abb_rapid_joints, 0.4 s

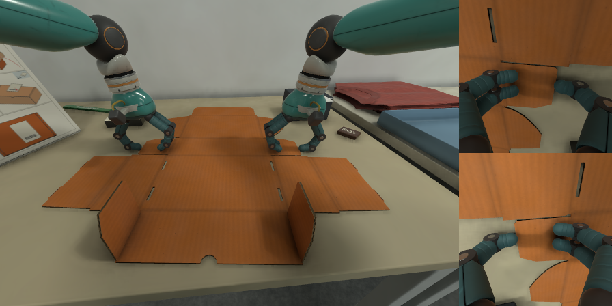R joints 78 37 -72 61 85 -73 -52, 575 -147 3, 0 11 -99, 0 99 11, 45, tips 0 -32 130, 12 30 131, -12 30 131. L joints 79 42 -77 61 91 -70 -58, 579 195 4, 0 -12 -99, 1 99 -12, 45, tips 0 33 130, 12 -29 131, -12 -29 131. Torso joints 470. Base. Head 0 35. Camera 195 0 258, 82 0 -57, 0 -100 0
T_ROB_R: MoveAbsJ [78.1,37.1,-72.1,61.1,84.6,-72.8,-51.5], vmax, fine, tool0;
T_ROB_R: g_MoveTo 44.8;
T_ROB_R: Set_thumb [0.0,-32.0,130.0];
T_ROB_R: Set_index [11.5,29.9,130.7];
T_ROB_R: Set_middle [-11.5,29.9,130.7];
T_ROB_L: MoveAbsJ [79.1,42.5,-76.9,60.5,91.2,-69.6,-58.2], vmax, fine, tool0;
T_ROB_L: g_MoveTo 45.3;
T_ROB_L: Set_thumb [0.0,32.9,130.0];
T_ROB_L: Set_index [11.5,-29.5,130.8];
T_ROB_L: Set_middle [-11.5,-29.5,130.8];
Set_torso [470.5];
Set_base [0.0,0.0,0.0];
Set_head [0.1,34.9];

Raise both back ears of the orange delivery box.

T_ROB_R: MoveAbsJ [79.0,37.9,-71.4,63.0,85.1,-73.8,-50.3], vmax, fine, tool0;
T_ROB_R: g_MoveTo 32.3;
T_ROB_R: Set_thumb [0.0,-29.5,131.1];
T_ROB_R: Set_index [11.5,29.9,130.1];
T_ROB_R: Set_middle [-11.5,29.9,130.1];
T_ROB_L: MoveAbsJ [79.9,43.5,-76.3,62.8,91.6,-70.4,-56.9], vmax, fine, tool0;
T_ROB_L: g_MoveTo 32.7;
T_ROB_L: Set_thumb [0.0,29.5,131.4];
T_ROB_L: Set_index [11.5,-29.7,130.9];
T_ROB_L: Set_middle [-11.5,-29.7,130.9];
Set_base [0.0,-0.2,0.0];
